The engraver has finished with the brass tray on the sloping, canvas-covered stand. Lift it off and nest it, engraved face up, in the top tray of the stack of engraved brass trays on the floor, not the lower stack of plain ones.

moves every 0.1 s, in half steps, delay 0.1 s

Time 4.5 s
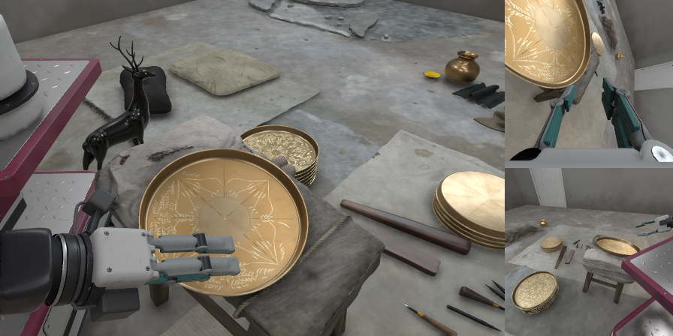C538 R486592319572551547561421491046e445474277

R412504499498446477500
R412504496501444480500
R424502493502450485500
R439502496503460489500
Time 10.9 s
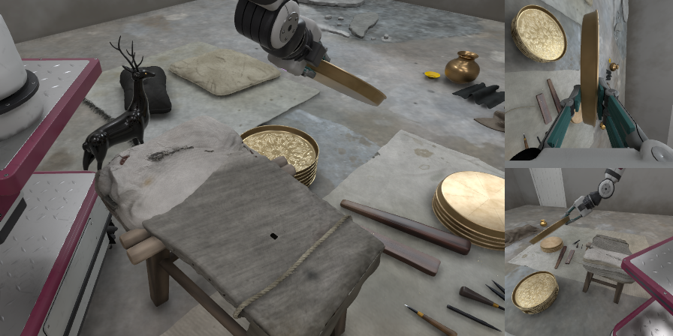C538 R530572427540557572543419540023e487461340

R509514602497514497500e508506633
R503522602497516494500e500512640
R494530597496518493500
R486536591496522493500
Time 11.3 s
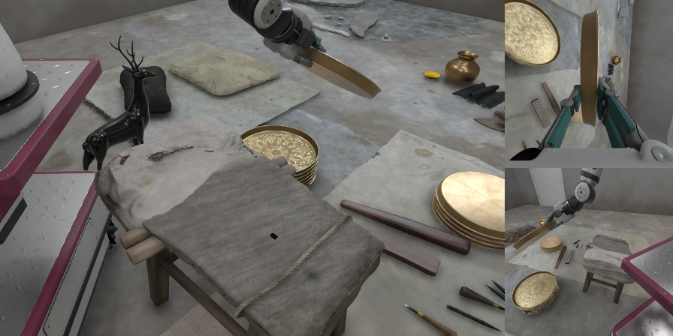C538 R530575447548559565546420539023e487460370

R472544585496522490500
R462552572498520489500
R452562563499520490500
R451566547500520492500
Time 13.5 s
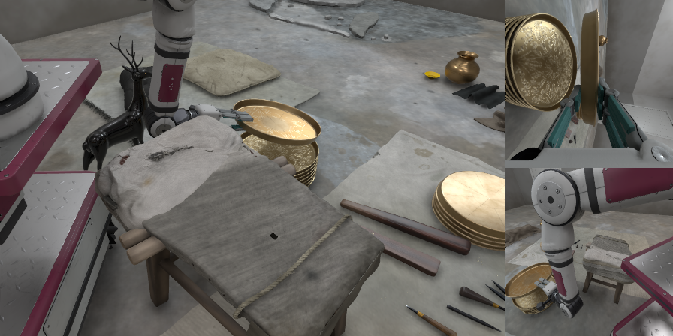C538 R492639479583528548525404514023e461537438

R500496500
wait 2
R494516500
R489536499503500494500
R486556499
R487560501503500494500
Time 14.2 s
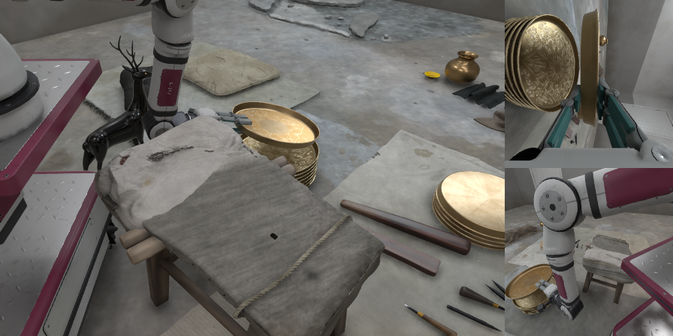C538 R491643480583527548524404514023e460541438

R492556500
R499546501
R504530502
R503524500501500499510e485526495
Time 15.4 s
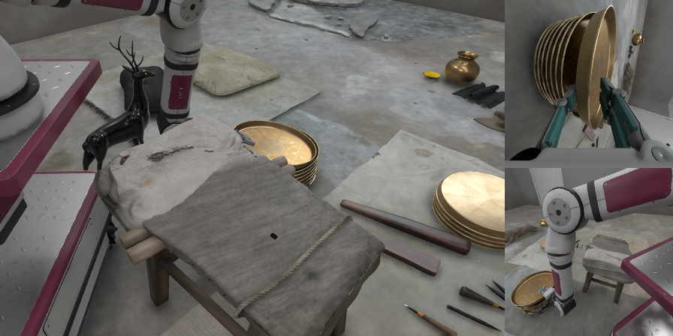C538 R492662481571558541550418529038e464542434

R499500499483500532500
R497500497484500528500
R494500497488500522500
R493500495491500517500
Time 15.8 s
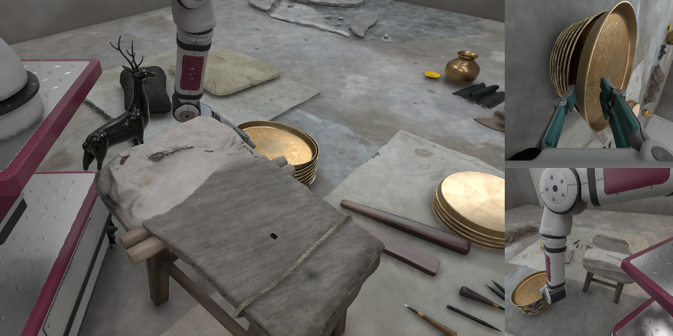C538 R492663481556577532566436538038e470533432

R493500495
R493502495500500503500
R493502495
R492500494
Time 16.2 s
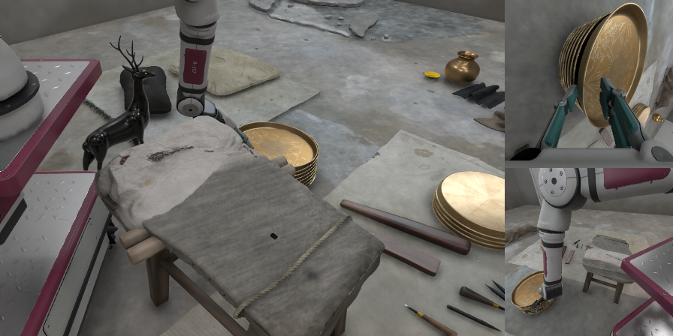C538 R490663481550582529571442541038e471531432

R488494492
R486484491
R485468489
R483462491
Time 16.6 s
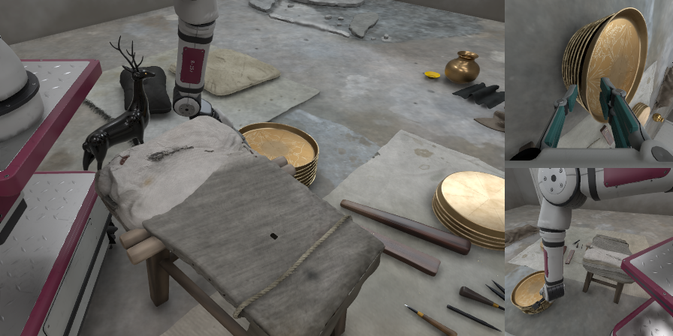C538 R488661479550582529571442541038e471529432

R489474494
hold
hold
hold
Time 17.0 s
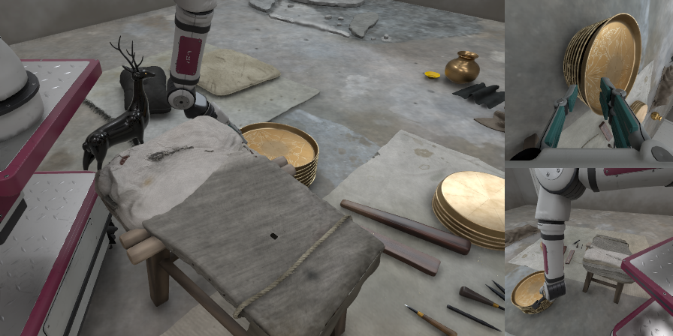C538 R485656478550582529571442541038e472524432

hold
R510508508498500504462
R518516514495498507500
R514520509
R504518502499500501500
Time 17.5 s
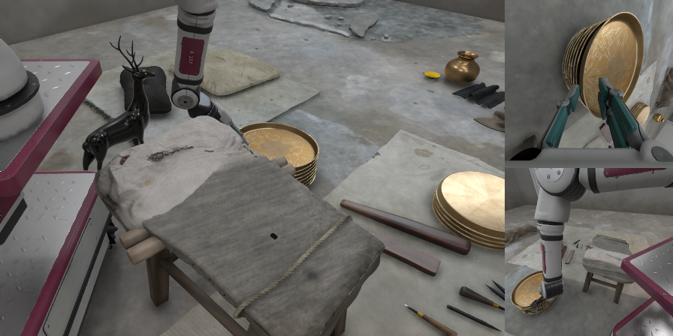C538 R487658479548583528572445542023e472525432

R501516499
R499516499
R497518497
R500518497
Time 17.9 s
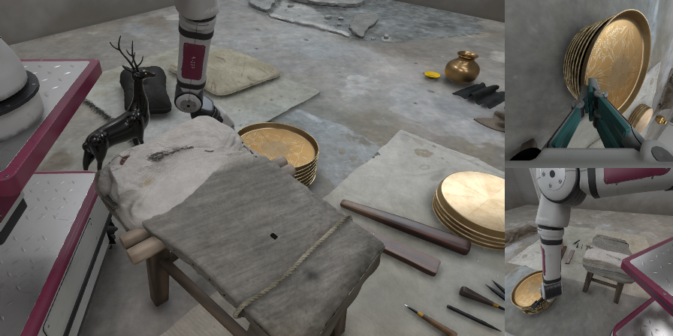C538 R488662480547584527572445542000e471528432

R504512499
R506508500
R507504502
R507504502
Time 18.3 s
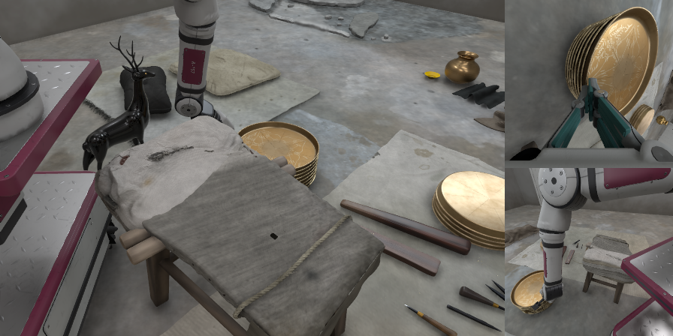C538 R488664479547584527572445543000e470531432

R511502503
R513502505
R511504503
hold
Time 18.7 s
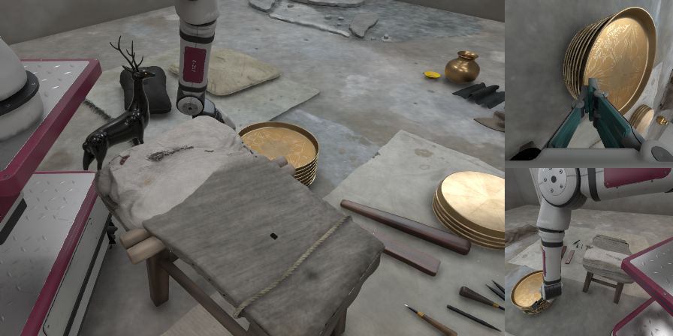C538 R489664480547584527572446543000e471530432

hold
hold
R496488496
R488470489500500500524
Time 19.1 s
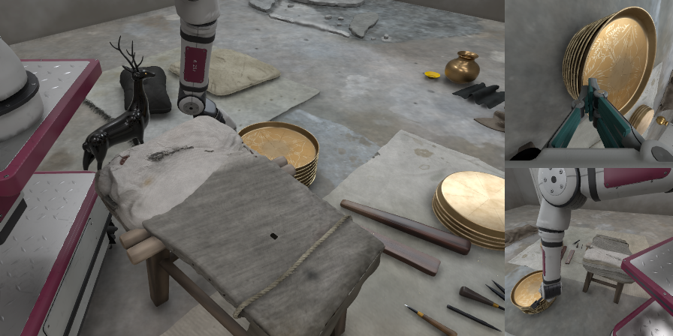C538 R489663480547584527572446543000e471530432

R482442489503500497500
R481424488505500493540
R482414489505500490540
R485416492505500490532
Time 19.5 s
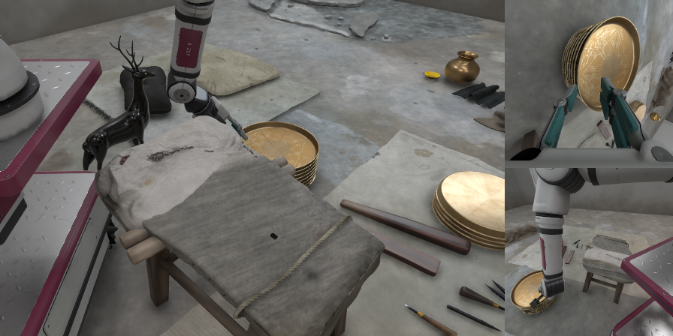C538 R485650478550582529570442542046e472520432

R489430494505500493500e491446505
R495452494503502494500e491464505
R499474499e491482505
R499494499
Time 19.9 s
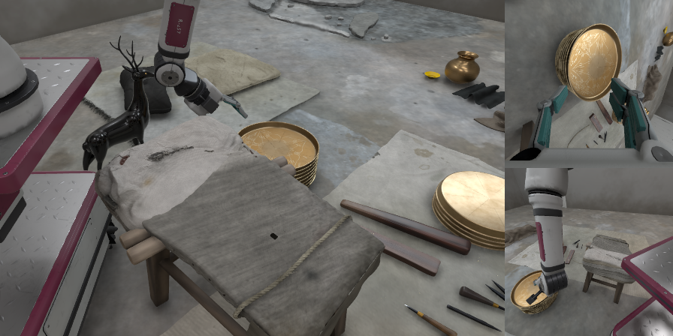C538 R483637476554578531568438539071e472507432

hold
hold
hold
hold
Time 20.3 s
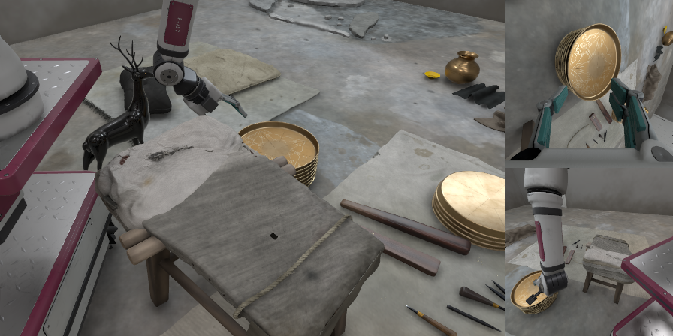C538 R483636477554578531567438539071e471507432

hold
hold
hold
hold
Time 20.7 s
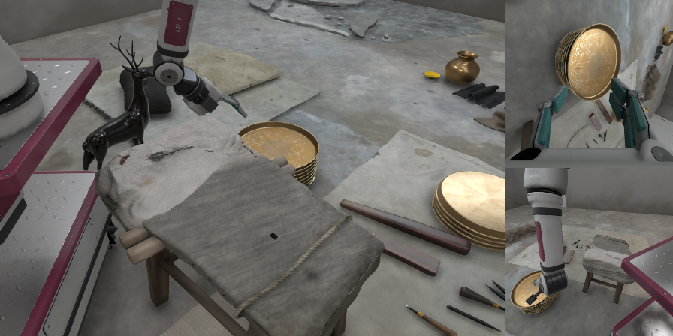C538 R483637477554578531567438539071e471507432

hold
hold
hold
hold
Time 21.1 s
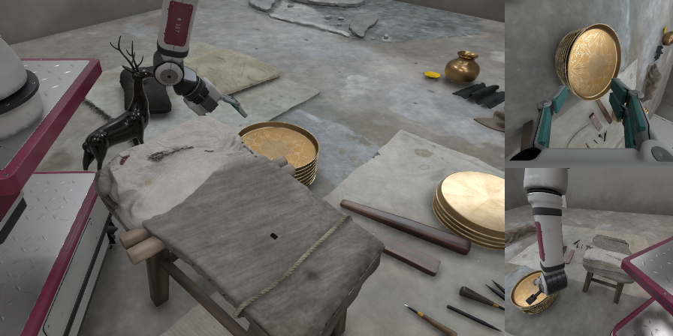C538 R483637476554578531567438539071e471507432

done
